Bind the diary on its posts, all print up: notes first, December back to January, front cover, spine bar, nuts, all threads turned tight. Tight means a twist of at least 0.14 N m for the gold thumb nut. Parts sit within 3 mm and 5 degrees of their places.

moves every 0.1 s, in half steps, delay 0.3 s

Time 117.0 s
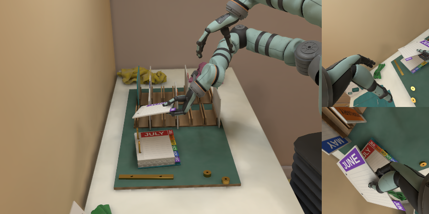C527 R499659563401506488508598482000t513533604i520544605m506543605e575614631 L537593520500600500597500523081t513510603i518411604m503410605e605560465

R500518489510490502500
R501506496504496500500
hold
hold
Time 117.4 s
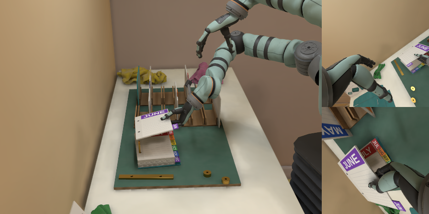C527 R497670559404508472508600499000t514533604i520544605m506543605e572619628 L536593520500600500597500523081t513510603i518411604m503410605e605560465

hold
R503504497502500505500
R503514497504500510500
R503520497504500512500
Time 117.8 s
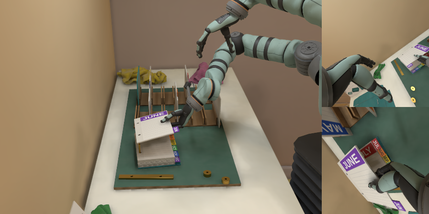C527 R497671558405508470509600501000t514533604i520544605m506543605e572619627 L537593520500600500597500523081t513510603i518411604m503410605e605559465

R503522497503498514500
R505520498503498514500
R506518496503500510500
R503514497
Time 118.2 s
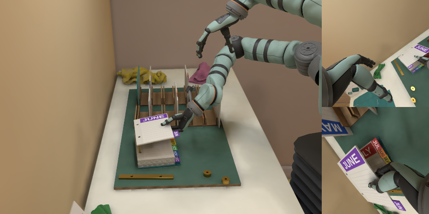C527 R497675558405502470501600503000t514533604i520544605m506543605e571623627 L537593520500600500597500523081t513510603i518411604m503410605e605560465

R501510498
R499508497
R501506498500500496500
R503502499501500492500
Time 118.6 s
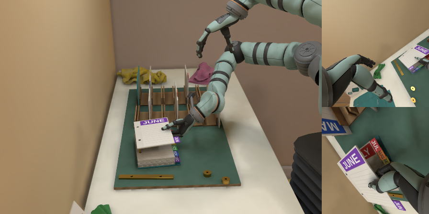C527 R497679558405497470496600505000t514533604i520544605m506543605e571628626 L537593520500600500597500523081t513510603i518411604m503410605e605560465

R503500499502500490500
hold
hold
hold
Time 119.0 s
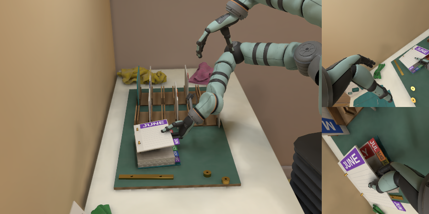C527 R497681558405501470500600505000t514533604i520544605m506543605e571628626 L537593520500600500597500523081t513510603i518411604m503410605e605560465

R503496499501500498500t502520491i497491496m499490494
R501496498500500494500t500501500i500499500m500499500
R501496498501500492500t500499500i500501500m500501500
R503496499501500492500t500499500i500501500m499501500
R503496499501500492500t500499499i500502499m500502499
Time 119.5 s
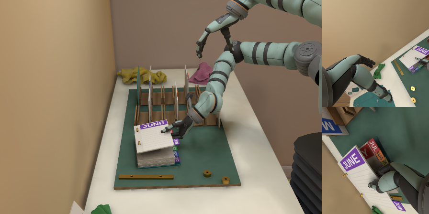C527 R497681558405504470502600505000t514533604i520544605m507543605e570627625 L537593520500600500597500523081t513510603i518411604m503410605e605560465

R503496499501500492500t500498499i500503499m500503499
R511494500500500494500t499492500i501509500m499511500
R522494500501500496500t499489500i500513500m499513500
R542494504t499492500i500510500
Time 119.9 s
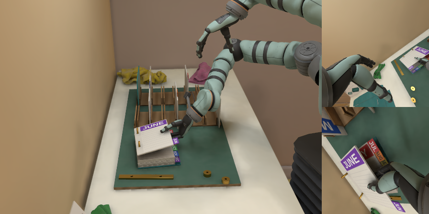C527 R496681558405510470509599506003t514530604i520546605m507545605e570625625 L537593520500600500597500523081t513510603i518411604m503410605e605560465

R562492508501500498500t500496500i499505500e516486519
R570488509498502499500
R567484510494508500500
R541478510486516498500i500499500
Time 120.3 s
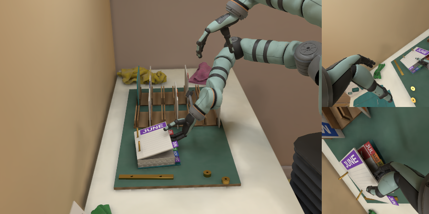C527 R501681558406513470512599507024t513521604i521558605m506557605e571623626 L536593520500600500597500523081t513510603i518411604m503410605e605560465

R513472512478524500500
R496470511477528499500
R494470510475528498500
R494468510474528500500
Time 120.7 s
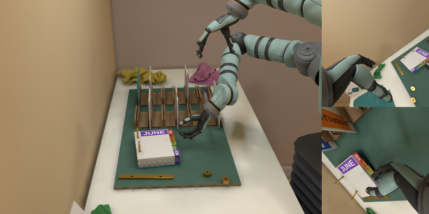C527 R514678561404513475513599500026t513520604i520559605m506559605e576620631 L537592520500600500597500523081t513510603i518411604m503410605e605560466

R496466511474528500500
R496466511475530498500
R494468510477530499500
R494468510477528499500
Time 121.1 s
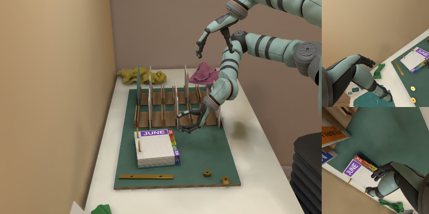C527 R512672564401511494512597479026t513520604i520559605m506559605e577619633 L536593520500600500597500523081t513510603i518411604m503410605e604560466

R494468510475528498500
R493468512474528500500
R492470514476528501500
R492472514477528499500
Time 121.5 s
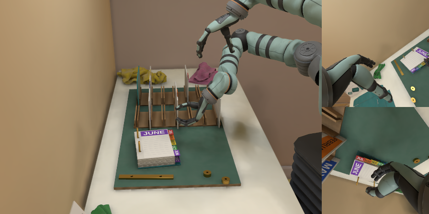C527 R510666568402513514506591459026t513520604i520558605m506559605e577618633 L537593520500600500597500523081t513510603i518411604m503410605e604560466

R491476516475528498500
R489478517475528498500
R488480519477528499500
R490482520477528499500
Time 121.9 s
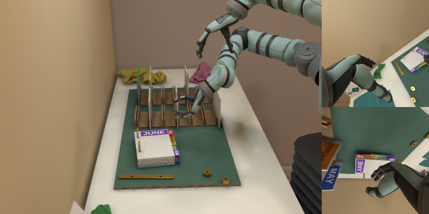C527 R508660572407518532496581442026t513520604i520558605m506559605e578616634 L537593520500600500597500523081t513510603i518411604m503410605e604560466

R489484522477528499500
R486486524474528500500
R485488526474530500500
R486490524477528499500
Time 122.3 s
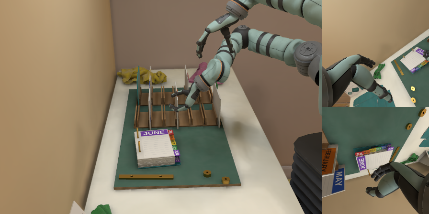C527 R505657577416527547483569430026t513520604i520558605m506559605e579615634 L537593520500600500597500523081t513510603i518411604m503410605e604560466

R486492524477528499500
R485492526475528498500
R484490528475528498500
R485490526477528499500
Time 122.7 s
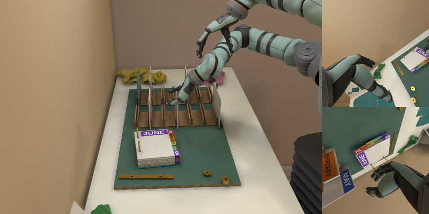C527 R502655583428537558467555423026t513520604i520558605m506559605e579614635 L537593520500600500597500523081t513510603i518411604m503410605e605560465

R487490527476528501500
R486490529476528501500
R484490528477528499500
R484492528475528498500
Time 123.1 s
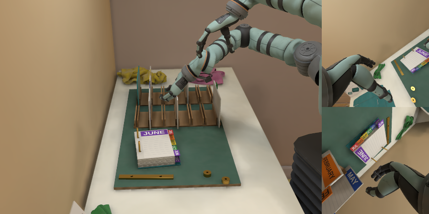C527 R499655589442550564451541423026t513520604i520558605m506559605e580614635 L537593520500600500597500523081t513510603i518411604m503410605e605560465

R484492528475528498500
R486490529477530499500
R486490529476528501500
R484490528476528501500e497492497
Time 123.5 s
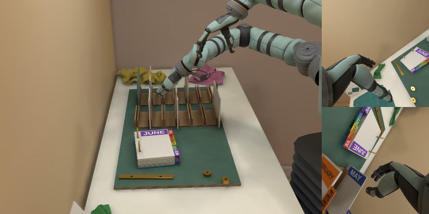C527 R495654596456563564435527429026t513520604i520558605m506559605e580613635 L537593520500600500597500523081t513510603i518411604m503410605e605560465

R484490528475528498500e497494497
R486490529475528498500
R485492531477528499500
R485492531476528501500
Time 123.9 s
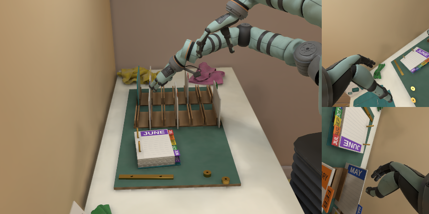C527 R492653602471575559420515441026t513520604i520558605m506559605e580612635 L537593520500600500597500523081t513510603i518411604m503410605e605560465

R486494529476528501500
R486498529477528499500
R486500529477528499500
R487504527475528498500
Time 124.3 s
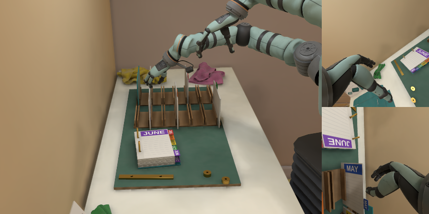C527 R488653609483586549410506458026t513520604i520558605m506559605e580612635 L536593520500600500597500523081t513510603i518411604m503410605e605560465

R490506526475528498500
R490508526478528500500
R490510524480526501500
R495506517485518500500
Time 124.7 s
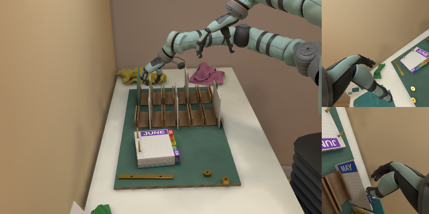C527 R485654615494594534403502478026t513520604i520558605m506559605e578613634 L537593520500600500597500523081t513510603i518411604m503410605e605560465

R498502510491510501500
hold
R503496499499502502500
hold
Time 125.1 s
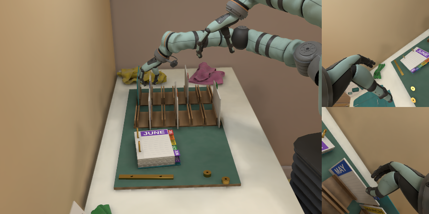C527 R482657620499598519400500496026t513520604i520558605m506559605e577615633 L536593520500600500597500523081t513510603i518411604m503410605e605560465

R503496499500500500500
hold
hold
R503506497t500502500i500499500m500498500
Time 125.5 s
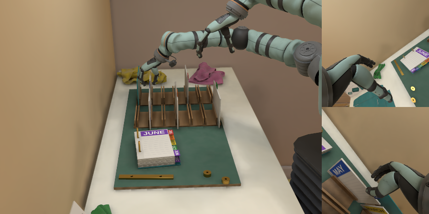C527 R482657621499598518400499498026t513520604i520558605m506559605e577615633 L537593520500600500597500523081t513510603i518411604m503410605e605560465

R503518497t500504500i500497500m500496500
R503530499m500496500
R503538499t500504500i500497500m500495500
R504542500t500503500i500497500m500495500
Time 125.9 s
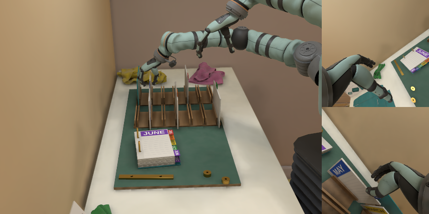C527 R482658621499598518400500498025t513520604i520558605m506559605e577616633 L537593520500600500597500523081t513510603i518411604m503410605e605560465

R504540500t500503500m500495500
R503532499t500503500i500497500m500495500
R503522499t500503500i500497500m500495500
Rt499503500i500497500m500495500
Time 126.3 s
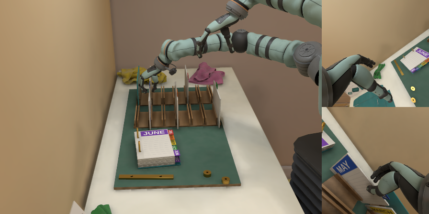C527 R482667621499598518400500498016t513525604i520555605m506553605e577619633 L537593520500600500597500523081t513510603i518411604m503410605e605560465

Rt499503500i500497500m500495500
R503496497t500504500i500497500m500495500
Rt500504500i500497500
R503496499t500499500i500496500m499500499
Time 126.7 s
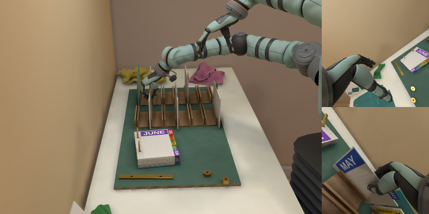C527 R482672621499598518400500498008t513528604i520551605m506547605e577621633 L537593520500600500597500523081t513510603i518411604m503410605e605560465

R503494499
R503480499i500496501
R503460499i500496500
R503432499t500502500i500498500
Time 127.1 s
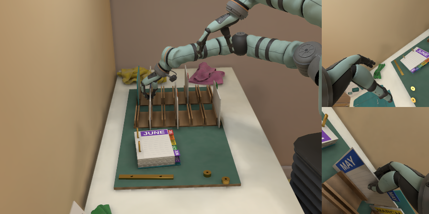C527 R482672621499598518400500498003t513530605i520548605m506544606e577621633 L537593520500600500597500523081t513510603i518411604m503410605e605560465

R505410498t502517494i498494496m500493497
R503394497t504531485i496488493m499487492
R503388497t505535478i496484491m498483490
R504390495502498501500t500495502i502501501m500502502
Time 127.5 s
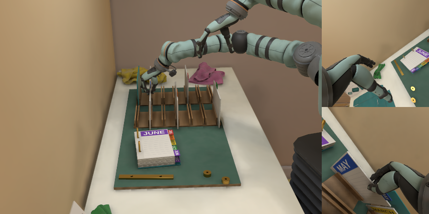C527 R482665621499598518400500498003t512528605i520544606m505545605e577618633 L536593520500600500597500523081t513510603i518411604m503410605e605560465

R504432495t500498503i503499502m500501503
R503476499
Rt500504499i499497499m500498499
Rt502519492i497489496m499491495
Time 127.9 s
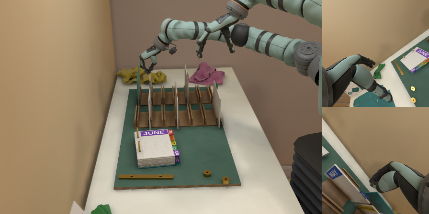C527 R482642621499598518400499497000t513538602i518543604m505540603e577611632 L537593520500600500597500523081t513510603i518411604m503410605e605560465

Rt501510496i498494498m500495497
R503500497t500506498i499496499m500498499
R503510497t500497500i500503500m501506501
R503524497t499487500i501512500m500515501
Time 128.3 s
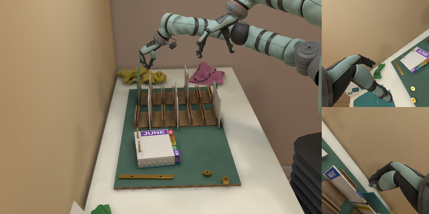C527 R482639621499598518400499497000t513537604i520542605m505540604e576610631 L536593520500600500597500523081t513510603i518411604m503410605e605560465

R503540499t499483500i501516500m500515500
R502550501498502499500m500514501
R503552499i499508499m500507500
R505546498
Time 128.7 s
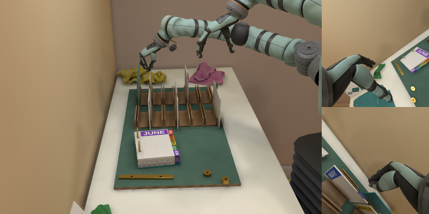C527 R482642620499598518400499497000t513534604i520545606m505545605e577611632 L537593520500600500597500523081t513510603i518411604m503410605e605560465

R505534498m500501500
R503520499i500501500
R503506499
hold
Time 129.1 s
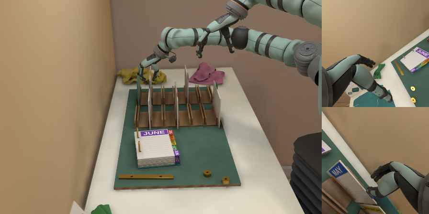C527 R482654621499598517400500498025t512520604i520558605m505558605e577615633 L536593520500600500597500523081t513510603i518411604m503410605e605560465

hold
R503506499i500499500m500498500
R503518499t500504500i500496500m500495500
R503530499
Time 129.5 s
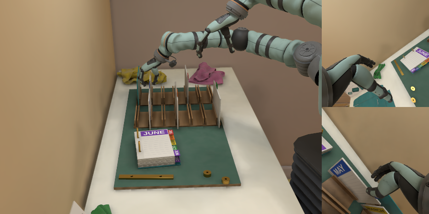C527 R482657621499598517400500498026t512520604i520558605m505559605e577616633 L537593520500600500597500523081t513510603i518411604m503410605e605560465

R503538499i500496500m500495500
R503542499t500503500i500496500m500495500
R503540499t500503500i500496500m500495500
R504532500i500496500m500495500
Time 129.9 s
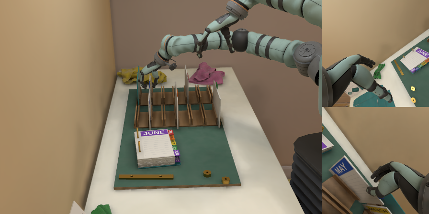C527 R482662621500598518400500498020t512522604i520556605m505555605e577618633 L537593520500600500597500523081t513510603i518411604m503410605e605560465

R503520499t500503500i500496500m500495500
R503508499t500503500i500496500m500495500
Rt500503501i500495500m500495500
R503496497t500503501i500495500m500496500
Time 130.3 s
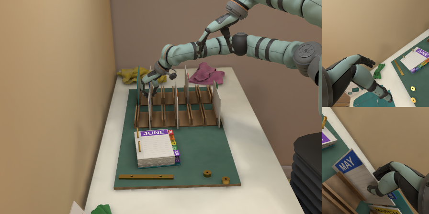C527 R482671621500598517400500498012t512525604i520551605m505549605e577622633 L536593520500600500597500523081t513510603i518411604m503410605e605560465

Rt500504500i500495500
Rt500505500i500496500m500499500
Rt502515494i498494497m499492495
Rt504529486i496488493m498485491
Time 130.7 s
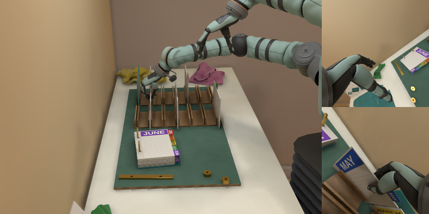C527 R482673621499598517400500498004t512528605i520546605m505544606e577623633 L537593520500600500597500523081t513510603i518411604m503410605e605560465

R503494499t506537476i495483489m498480486
R503478499t506536478i497482490m498481487
R503458497i498482490m497480487
R505432498t505535478
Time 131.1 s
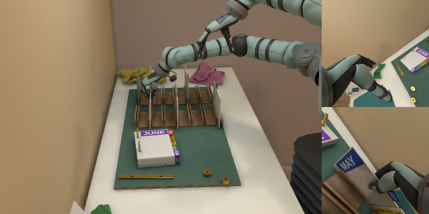C527 R482673621499598517400500498000t513532604i518543605m505543605e577623633 L537593520500600500597500523081t513510603i518411604m503410605e605560465

R504408500
R503394499
R503388497
R503388497
